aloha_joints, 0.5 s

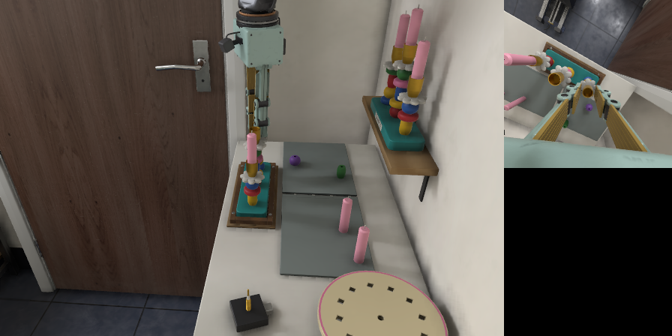R joints -45 49 87 0 44 24, 651 626 158, 0 0 -100, -35 93 0, 36. Torso joints 158. Base. Camera 711 -254 599, -7 84 -54, 100 8 -1
[-0.790, 0.854, 1.510, 0.000, 0.776, 0.427, 0.21, 0.158, 0.000, 0.000, 0.000]

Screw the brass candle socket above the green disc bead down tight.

[-0.789, 0.854, 1.509, 0.002, 0.777, -0.386, 0.21, 0.158, 0.000, 0.000, 0.000]
